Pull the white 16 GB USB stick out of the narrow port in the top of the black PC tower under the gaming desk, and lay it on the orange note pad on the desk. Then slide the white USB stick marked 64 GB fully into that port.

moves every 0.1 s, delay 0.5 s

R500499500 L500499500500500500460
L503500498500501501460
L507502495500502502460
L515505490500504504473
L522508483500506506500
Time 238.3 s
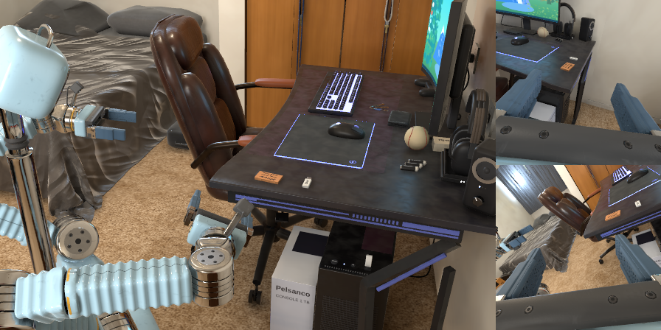C528 R488641470503507600592538495094e408644403 L426641568599509491491505401094e315665520

L531511476499508508500
L538514470499510509500
L542516467499512511500
L543517465500513511500
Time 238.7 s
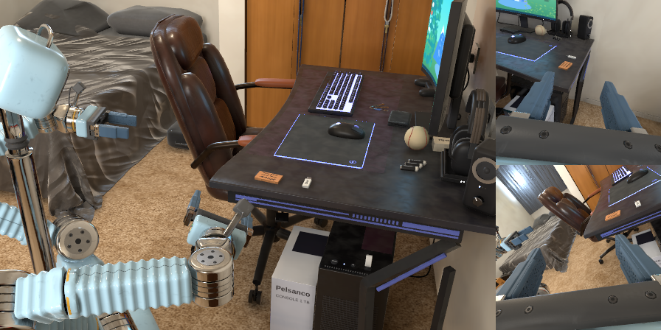C528 R488641470503507600592538495094e408644403 L428641566599511489489505401056e316664521

L544517465500513512500
L543517465499512511500
L543516465499512511500
L543516465499512511500
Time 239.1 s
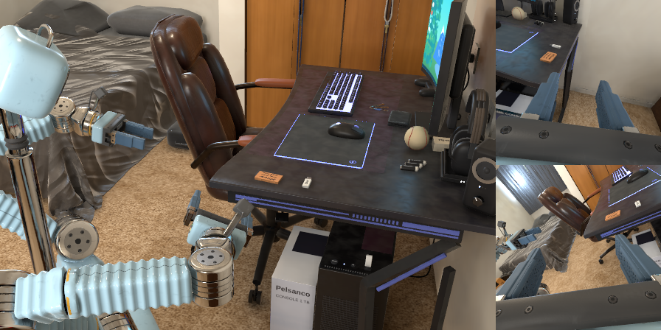C528 R488641470503507600592538495094e408644403 L441647556595522478477502403050e320657526

L543516466500513512500
L543516466500513512500
L543515465499513511500
L542515466499512511500
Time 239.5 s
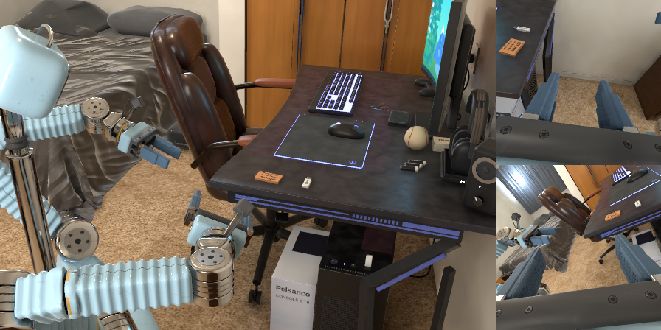C528 R488641470503507600592538495094e407644403 L458654541585537462460497408050e331644536

L538518468499511509500
L533522470499509507500
L525528474500507504500
L517534478501505500500
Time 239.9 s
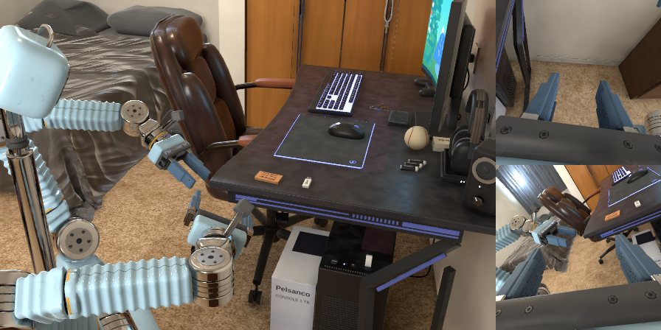C528 R488641470503507600592538495094e407644403 L475661527570550448446489416050e352632549

L508542481501503496500
L502547484501501493500
L500550487501499491500
L502550491501497491500
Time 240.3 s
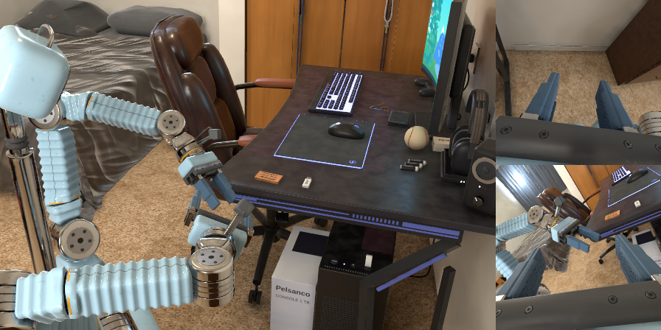C528 R488641470503507600592538495094e407644403 L490669514555557439437481425050e377628566

L508547496501494491500
L515543501500492491500e554543553
L524537507499489490500e559553550
L532533510498486489500e560559539
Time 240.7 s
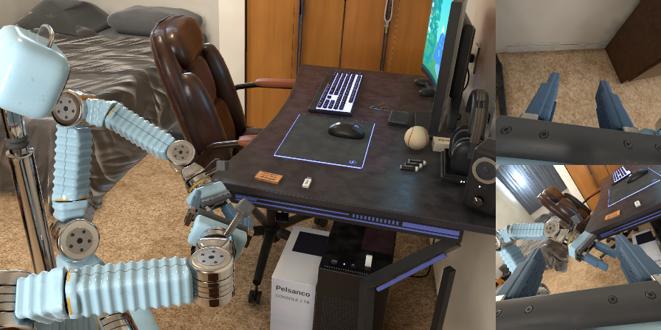C528 R488641470503507600592538495094e408644403 L493687506555555438433486427050e390631573

L538532513498484488500e559562529
L539531515498484489500e554561517
L540530517497484489500e548560509
L540531517497483488500
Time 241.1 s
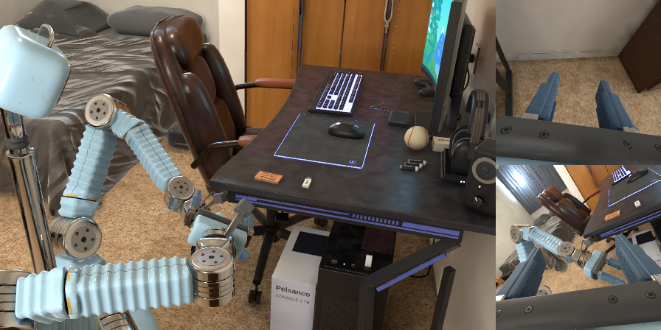C528 R488641470503507600592538495094e408644403 L498706504567548443438494422050e406641588

L540531517497483488500
L539530516498483489500
L535527515498485490500
L530523513498487491500
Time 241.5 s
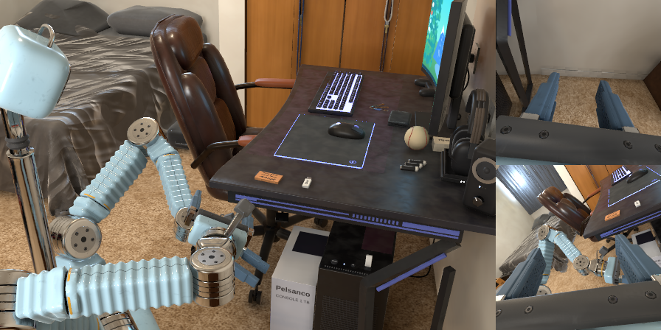C528 R488641470503507600592538495094e407644403 L513719509584535457455499411050e429665601

L522518511499490493500
L515512507499493495500
L508506505
hold
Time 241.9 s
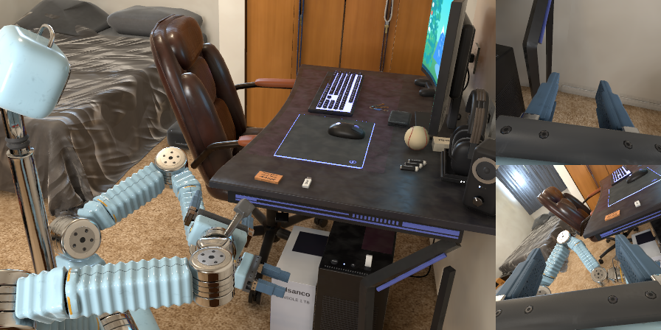C528 R488641470503507600592538495094e407644403 L529732516595520477476500403050e445689600

hold
hold
hold
hold
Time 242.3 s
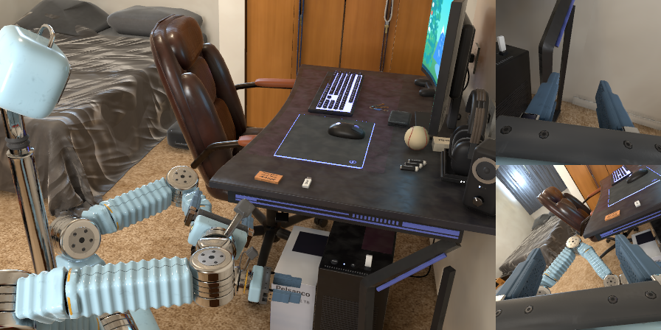C528 R488641470503507600592538495094e407644403 L537739519599511489489500401050e452702596

L500497500
L500496500
hold
hold
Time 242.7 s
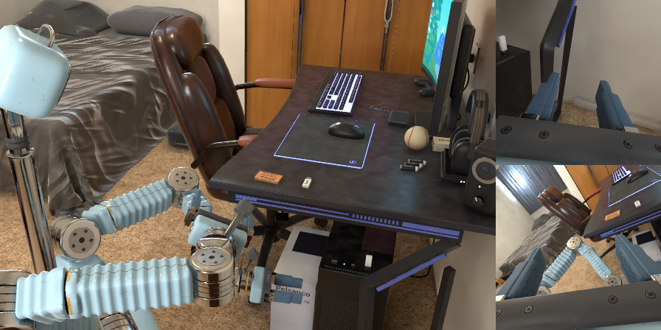C528 R488641470503507600592538495094e407644403 L538739519599511489489500401050e453703595

L499499501
L502499505
L506499510500501500500
L513499518500502500500
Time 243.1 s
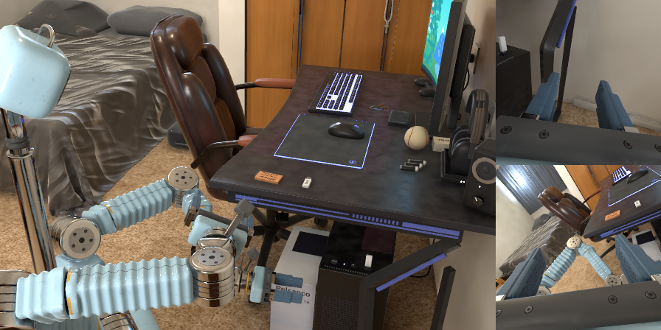C528 R488641470502507600592538495094e407644403 L538738519599511489489500401050e453703595

L518500526500503500500
L524500534500505500500
L529500541500506501500
L532500545501506501500
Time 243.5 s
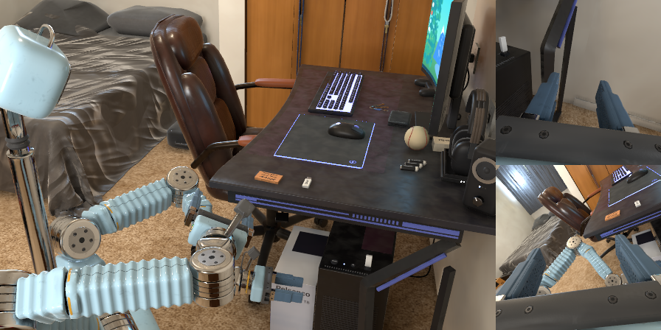C528 R488641470502507600592538495094e407644403 L539739520599511489489500401050e452703596

L532500545501506501500
L532500545500506500500e490510510
L532500544500506500500e495517506
L532501543500506501500
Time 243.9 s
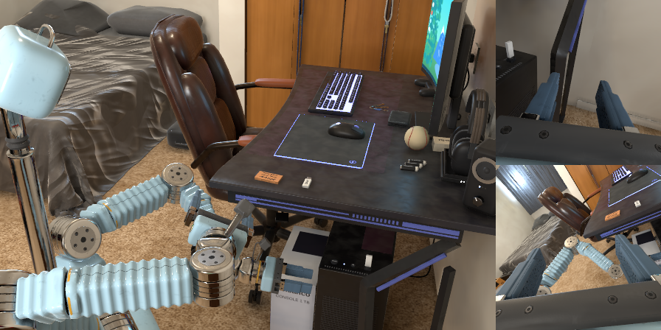C528 R488641470503507600592538495094e407644403 L547739531598511484484500401050e448703601

L532500541500505501500
L531501535500504500500
L531501528500503500500
L528502520
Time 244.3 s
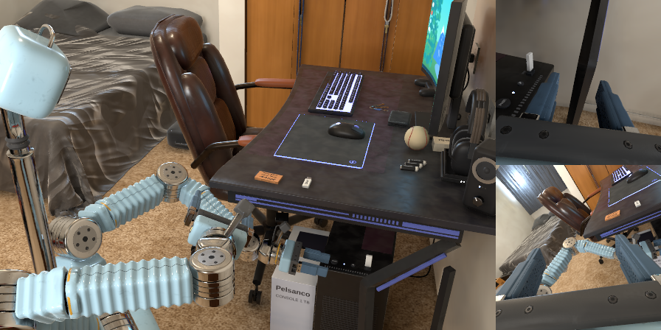C528 R488641470503507600592538495094e407644403 L561740549596512476475500403050e443705606

L523501513
L516501507
L511500503
L505499502
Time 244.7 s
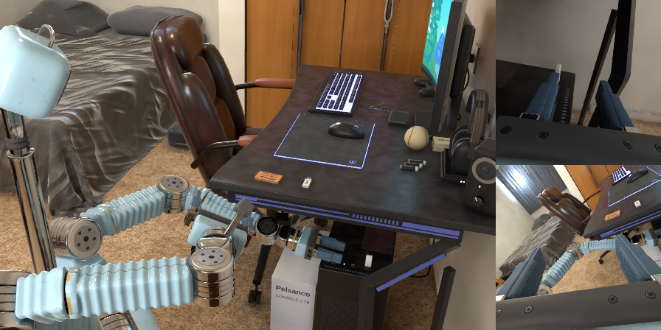C528 R488641470503507600592538495094e407644403 L574741564594514469469500405050e443716606

hold
hold
L502499499500500500478
L506500497
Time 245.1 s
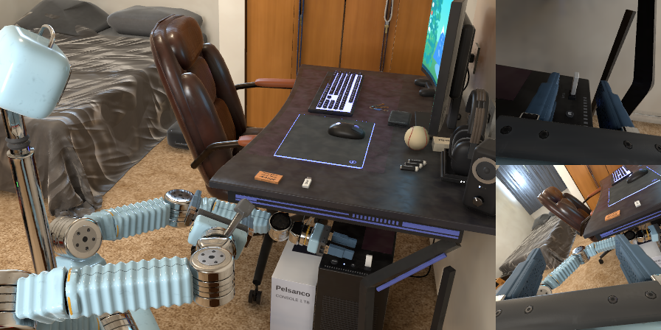C528 R488641470503507600592538495094e407644403 L583742569594514468468500405050e449724599

L511502495500501500500
L514503494
L516503493
L517502493
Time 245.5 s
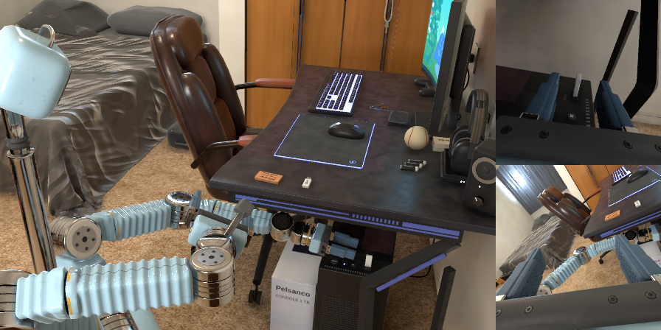C528 R488641470503507600592538495094e407644403 L584742569594514468468500405050e450725598

L515501495
L511500496
L507499497
L505499498
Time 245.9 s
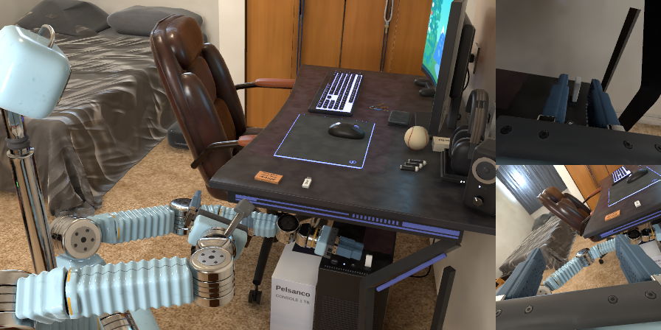C528 R488641470503507600592538495094e407644403 L589744567593514467467500406028e453727592

hold
hold
hold
L499498501500500500472
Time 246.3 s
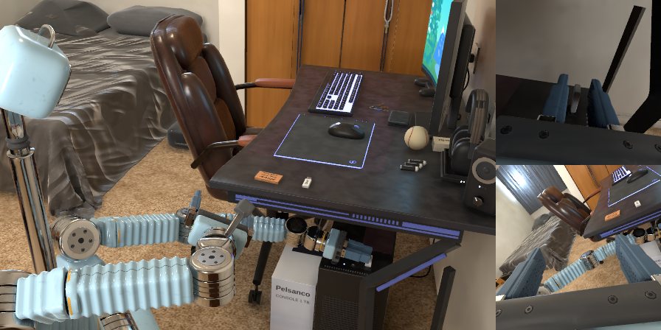C528 R488641470503507600592538495094e407644403 L595745565594514467467500406028e459729582

hold
hold
hold
hold
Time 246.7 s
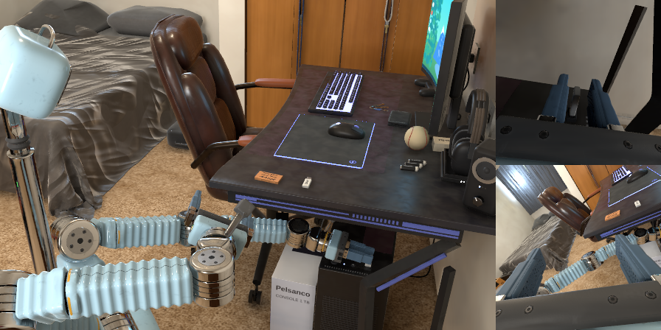C528 R488641470503507600592538495094e407644403 L596745564594514467467500406028e461729579

hold
hold
hold
L499496500
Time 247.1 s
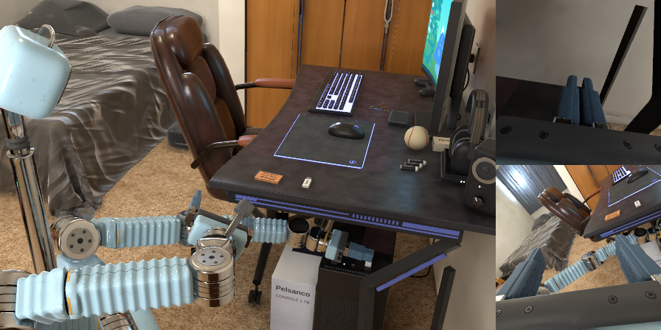C528 R488641470503507600592538495094e407644403 L596745565593514467467500406007e461729579

L499493500
L499490500
L499489500
L499487500
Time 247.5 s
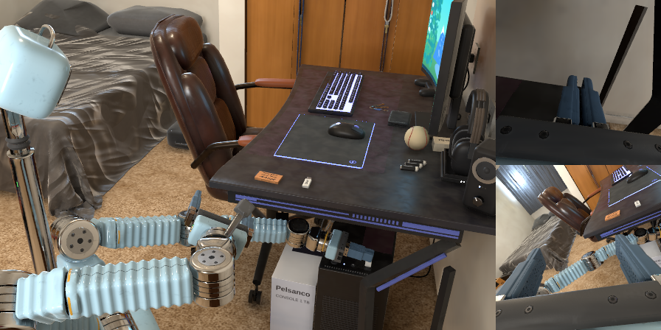C528 R488641470503507600592538495094e407644403 L596745565593514467467500406007e461729579

L499487500
L499489500
L499492500
hold
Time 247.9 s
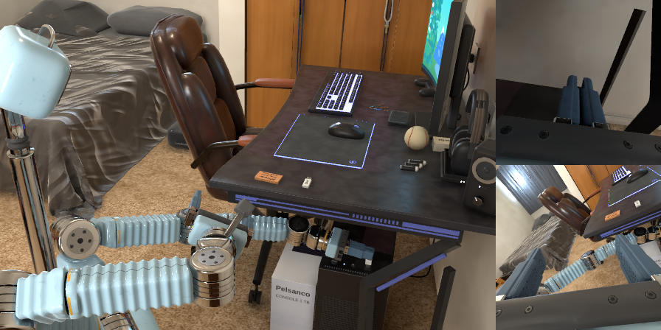C528 R488641470502507600592538495094e407644403 L596743565594514467467500406007e461728579

hold
hold
R500499501 L494497499501500499500
R502501502499499499500 L487497497502500499500
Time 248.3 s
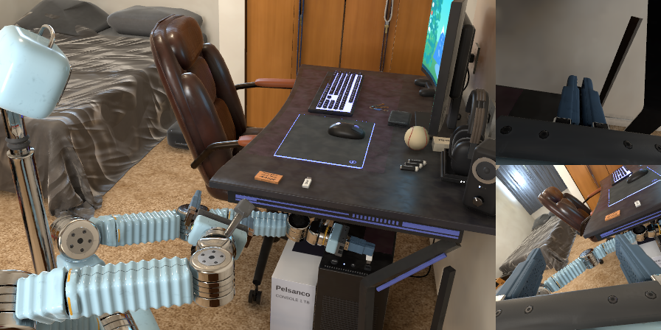C528 R488641470502507600592538495094e407644403 L596739565594514467467500406007e461725581

R507506504498497498500 L477497495504500498500
R514512506497495498460 L468498492506501497500
R523519509495493497460 L458498487509501496500
R530524511493492495460 L453497481512501496500e474461535
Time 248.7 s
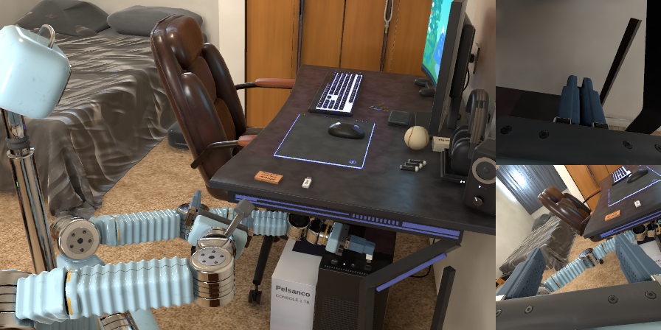C528 R488641470502507600592538495094e407644403 L596739565593514467467500406007e461724581

R535529513492490494460 L451497476515501495500
R538532513492488494471 L451496474517501494500
R540534514491488494500 L452496472518501494500
R540534515491489493500 L453495470519500494500
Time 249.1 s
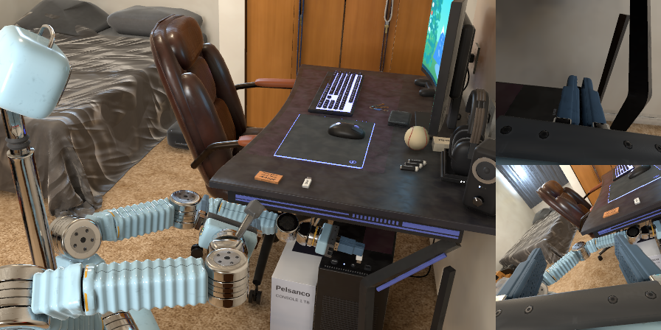C528 R493645472498510599593536498085e413642404 L586738562594513469467508406007e454722594

R537532516491490493500 L454494469520500493500e497458492
R534530516490493494500 L455494469520500493500
R527526518489497495500 L455494469519500493500
R520523520488501495500 L455493468519500493500
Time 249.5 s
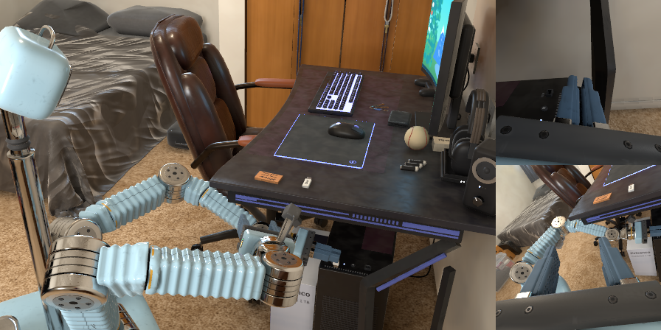C528 R508657477484521596595530509052e434635412 L566738553595512471469530410007e444705605

R512519522487506495500 L458491468520500493500
R506516524486510494500 L462488469520500493500
R503513525485512494500 L470483470520500493500
R502512525485513494500 L479477471519500493500
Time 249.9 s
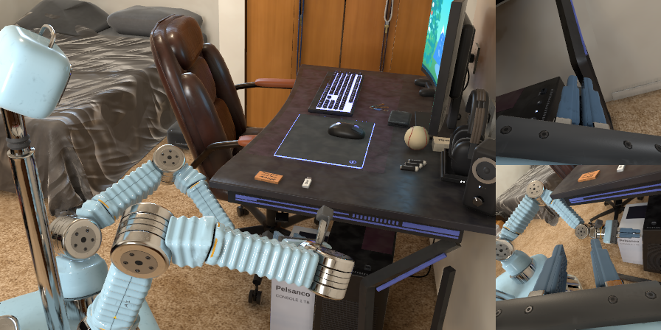C528 R523670483474536590596523518034e457632430 L547737542596510474473555421007e442688603

R502513524485514494500 L490470472519500494500
R501513524485514494500 L498464473520499494500
R501512524485513495500 L503461474520499494500
R501511523486512495500 L505459474519499494500
